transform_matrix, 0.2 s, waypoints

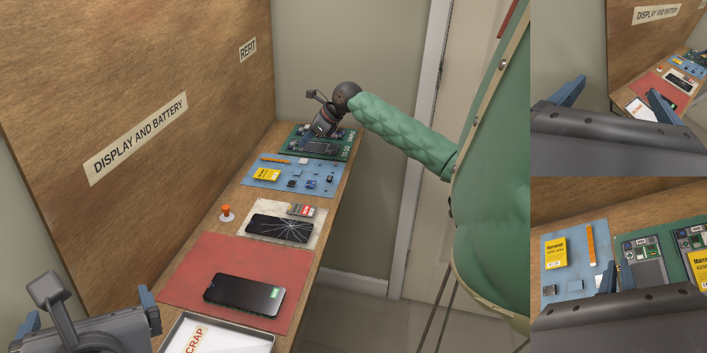R 592 -637 45, 64 6 -77, 9 -100 0, 9. L 534 235 283, 71 -59 -38, -67 -73 -13, 110. Base. Camera 192 428 665, 38 -75 -55, -91 -42 -6
right matrix: 0.764 0.086 0.639 0.592 0.066 -0.996 0.056 -0.637 0.642 -0.001 -0.767 0.045; gripper: 0.009
left matrix: 0.202 -0.670 0.715 0.534 -0.348 -0.731 -0.587 0.235 0.915 -0.131 -0.381 0.283; gripper: 0.110
base: 0.000 0.000 0.000

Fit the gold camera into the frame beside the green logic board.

right matrix: 0.763 0.084 0.640 0.623 0.066 -0.996 0.052 -0.676 0.643 0.002 -0.766 0.043; gripper: 0.008
left matrix: 0.201 -0.670 0.715 0.534 -0.347 -0.731 -0.587 0.234 0.916 -0.130 -0.380 0.283
